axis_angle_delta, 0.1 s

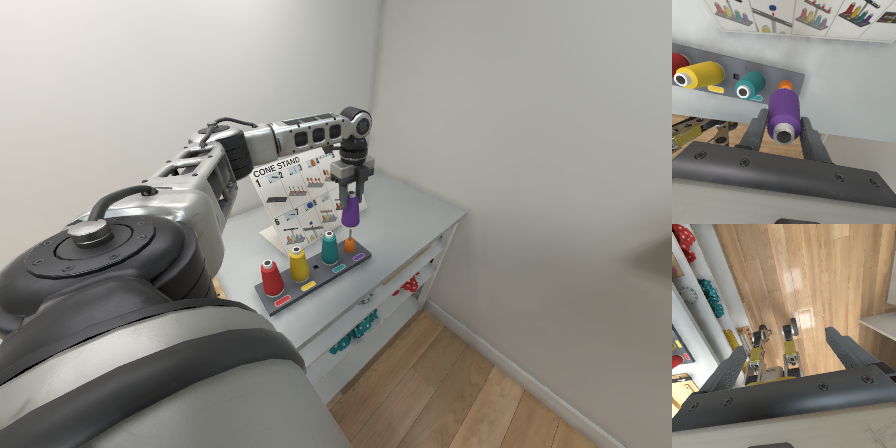R 374 -152 392, 0 0 -100, 0 -100 0, 110. L 483 450 210, 0 0 -100, 100 -8 0, 43. Base. Head 49 38. Camera 96 66 552, 51 60 -62, 76 -65 0

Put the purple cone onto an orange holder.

right position: 0.0 0.0 0.0
left position: 0.2 -0.1 -0.8; rotation: 0.16 -0.56 0.81 0.4; gripper: 3.7
